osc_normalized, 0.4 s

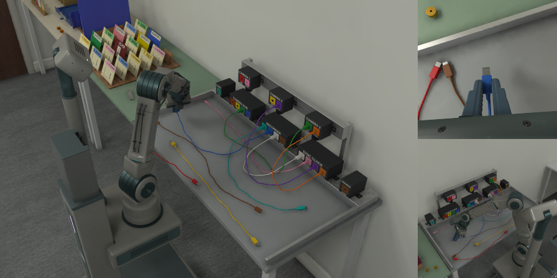R 427 367 88, 11 48 -87, 97 -22 0, 13. Base. Camera -366 -1210 1279, 41 67 -62, 84 -54 -2

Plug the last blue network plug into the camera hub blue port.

[0.228, -0.241, 0.191, -0.014, -0.004, -0.436, 0.99, 0.000, 0.000, 0.000]
